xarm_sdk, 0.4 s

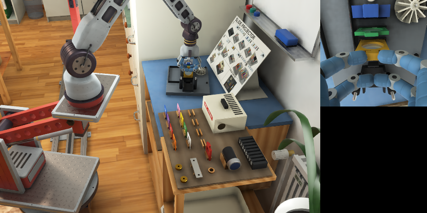R 717 319 87, 0 1 -100, 99 10 0, 13, tips 18 -16 130, 18 13 131, -18 7 127, -18 -7 127. Base. Camera 821 -1081 924, -14 78 -61, 99 17 -1
arm.set_servo_cartesian([716.7, 318.7, 87.5, 180.0, -0.6, 95.8])
arm.set_gripper_position(88)
arm.move_thumb(18.4, -15.7, 130.5)
arm.move_index(18.4, 13.4, 130.9)
arm.move_middle(-18.4, 6.8, 127.4)
arm.move_ring(-18.4, -6.9, 127.1)
base.move(0.0, 0.0, 0.0)

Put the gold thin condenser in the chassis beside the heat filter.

arm.set_servo_cartesian([716.6, 318.7, 78.8, 179.9, -0.7, 95.8])
arm.set_gripper_position(0)
arm.move_thumb(18.4, -10.4, 127.7)
arm.move_index(18.4, 4.8, 127.0)
arm.move_middle(-18.4, 5.4, 126.8)
arm.move_ring(-18.4, -5.6, 126.5)
base.move(0.0, -0.1, 0.0)
